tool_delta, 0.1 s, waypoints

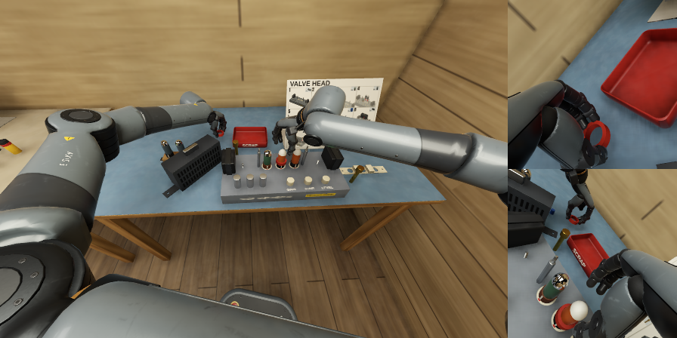R 106 395 456, 1 100 1, -47 0 88, 52, tips 17 12 124, 27 80 125, 6 81 125, -13 40 66. L -168 503 681, 1 100 1, -36 1 -93, 32, tips 16 -23 123, 26 -72 125, 6 -72 125, -14 -43 56. Camera 1356, 0 75 66, 100 0 0

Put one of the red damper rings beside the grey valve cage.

R500500500500500500501t500500500i500500500m500500500r500500500 L498499502501499500486t503472491i499513497m500515495r500501501
